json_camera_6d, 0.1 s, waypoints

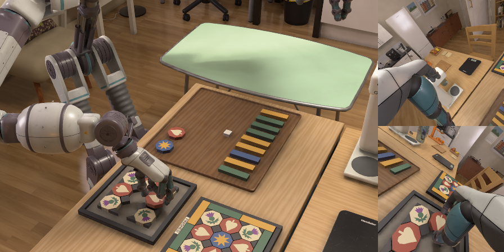R -97 205 1550, 2 81 59, 88 27 -39, 34, tips 21 20 153, 21 94 155, 9 55 79. L 379 -346 1531, 1 80 59, -65 -45 62, 119, tips 22 14 152, 30 -130 154, 6 -130 154. Camera 1135, -1 -80 -59
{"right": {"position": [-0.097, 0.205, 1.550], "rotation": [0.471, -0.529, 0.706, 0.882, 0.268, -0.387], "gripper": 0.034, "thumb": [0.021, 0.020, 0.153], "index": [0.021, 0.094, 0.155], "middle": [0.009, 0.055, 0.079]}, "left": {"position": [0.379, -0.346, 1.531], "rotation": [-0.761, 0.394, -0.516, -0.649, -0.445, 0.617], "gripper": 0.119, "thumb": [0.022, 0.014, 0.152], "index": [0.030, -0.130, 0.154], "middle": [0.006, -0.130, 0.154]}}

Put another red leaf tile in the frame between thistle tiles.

{"right": {"position": [-0.099, 0.207, 1.552], "rotation": [0.471, -0.531, 0.705, 0.882, 0.270, -0.386], "gripper": 0.018, "thumb": [0.022, 0.030, 0.152], "index": [0.023, 0.085, 0.154], "middle": [0.009, 0.055, 0.079]}, "left": {"position": [0.378, -0.347, 1.531], "rotation": [-0.761, 0.393, -0.516, -0.649, -0.446, 0.617], "gripper": 0.119, "thumb": [0.022, 0.014, 0.152], "index": [0.030, -0.130, 0.154], "middle": [0.006, -0.130, 0.154]}}
